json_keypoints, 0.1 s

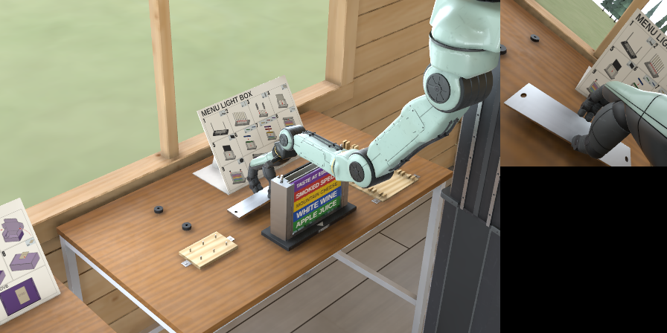R 151 -675 51, -1 6 -100, 20 -98 -6, 39, tips 19 27 149, 31 84 150, 9 85 149, -13 51 68. Base. Camera 1203 994 1344, -44 -73 -52, -86 52 -1
{"arm": {"points": [152.8, -682.1, 171.3, 145.4, -646.3, 53.2, 157.0, -704.1, 49.7], "thumb": [18.5, 26.6, 148.5], "index": [30.8, 84.4, 149.6], "middle": [8.8, 85.1, 149.3], "ring": [-13.5, 51.4, 68.2]}, "base": [0.0, 0.0, 0.000]}

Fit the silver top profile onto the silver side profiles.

{"arm": {"points": [147.8, -671.6, 211.5, 142.1, -642.5, 93.1, 150.8, -685.7, 90.3], "thumb": [23.1, 62.2, 136.8], "index": [28.8, 70.1, 146.3], "middle": [7.7, 69.3, 144.6], "ring": [-13.5, 51.3, 67.4]}}
